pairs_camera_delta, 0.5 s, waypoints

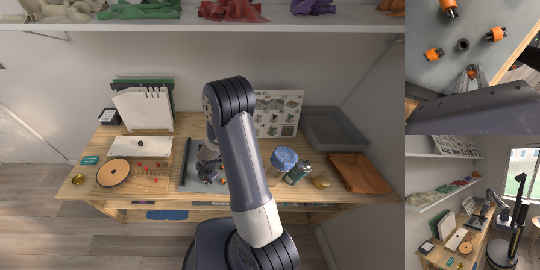R 21 232 803, 0 66 75, 66 56 -50, 20. Base. Head 0 49. Camera 786, 0 -66 -75

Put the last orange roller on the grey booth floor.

position x=+0 y=+0 z=+0 rotation rx=+0.1 ry=+0.0 rz=+0.0 grip=+16 | base forward=+0 left=+0 turn_left=+0.0
